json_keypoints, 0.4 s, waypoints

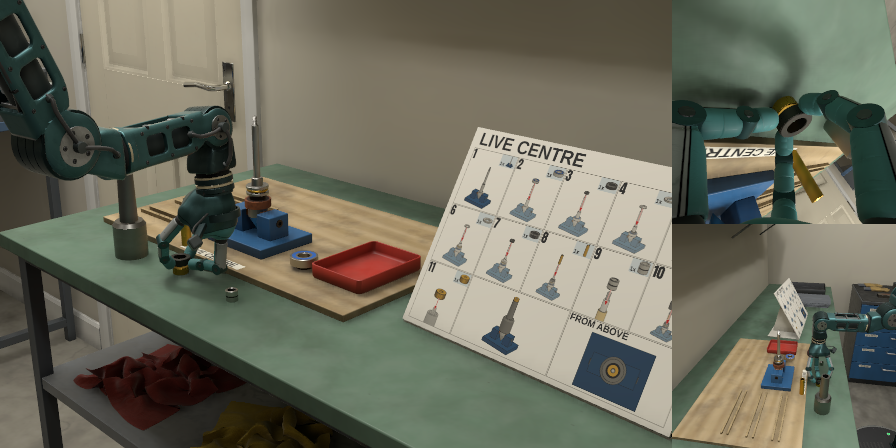R 466 49 22, -1 53 -85, -2 85 53, 27, tips 0 -14 136, 21 12 152, -23 14 154. Camera -484 -966 552, 76 56 -32, 59 -80 -1
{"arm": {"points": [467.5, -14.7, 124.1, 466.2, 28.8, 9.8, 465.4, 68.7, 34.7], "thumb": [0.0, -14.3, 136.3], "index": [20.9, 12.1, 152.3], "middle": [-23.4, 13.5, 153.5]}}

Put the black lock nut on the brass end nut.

{"arm": {"points": [468.2, -14.4, 119.1, 466.3, 34.8, 8.4, 465.3, 63.0, 25.9], "thumb": [0.0, -14.4, 136.3], "index": [19.6, 11.0, 150.2], "middle": [-21.5, 12.6, 151.1]}}
